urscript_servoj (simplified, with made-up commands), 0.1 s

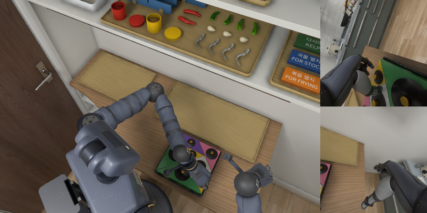R joints 86 65 -63 124 -110 89 -125, 492 -260 1077, 0 0 -100, 100 0 0, 96, tips 15 -12 123, 21 106 124, 4 106 125, -13 107 122, -28 104 102. L joints 80 11 -100 115 45 -54 20, 379 -137 877, 33 0 -94, 0 100 0, 38, tips 15 -10 125, 15 -83 125, 6 -44 74, -10 -41 65, -22 -39 59. Torso joints 666. Base. Camera 91 -295 2043, 26 44 -86, 84 -55 -3
right: servoj([1.4949, 1.1368, -1.1068, 2.1580, -1.9200, 1.5583, -2.1876])
right: rq_move(0)
right: set_thumb([0.015, -0.012, 0.123])
right: set_index([0.021, 0.106, 0.124])
right: set_middle([0.004, 0.106, 0.125])
right: set_ring([-0.013, 0.107, 0.122])
right: set_little([-0.028, 0.104, 0.102])
left: servoj([1.3889, 0.1984, -1.7381, 2.0040, 0.7921, -0.9361, 0.3490])
left: rq_move(154)
left: set_thumb([0.015, -0.010, 0.125])
left: set_index([0.015, -0.083, 0.125])
left: set_middle([0.006, -0.044, 0.074])
left: set_ring([-0.010, -0.041, 0.065])
left: set_little([-0.022, -0.039, 0.059])
set_torso([0.666])
set_base([0.000, 0.000, 0.0000])

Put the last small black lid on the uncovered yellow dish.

left: servoj([1.4017, 0.2015, -1.7282, 2.0135, 0.8087, -0.9437, 0.3477])
left: set_ring([-0.010, -0.040, 0.065])
left: set_little([-0.021, -0.040, 0.059])
set_base([0.000, 0.000, -0.0001])
